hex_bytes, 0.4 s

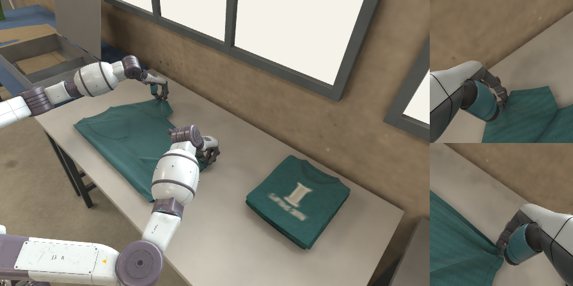R -14 877 840, 1 100 1, 71 -2 70, 0, tips 19 56 150, 27 68 154, 5 64 152. L -274 853 1273, 2 100 2, -71 3 -70, 0, tips 23 -56 150, 35 -70 154, 6 -66 152. Base. Camera 1709, 2 68 74, 100 -3 0

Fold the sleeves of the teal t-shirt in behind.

8007DC726794800802FFF8008008007FB7F37FA7FD7F38038078F35F28797FC7FDFFF800800800800800800800800800800800800
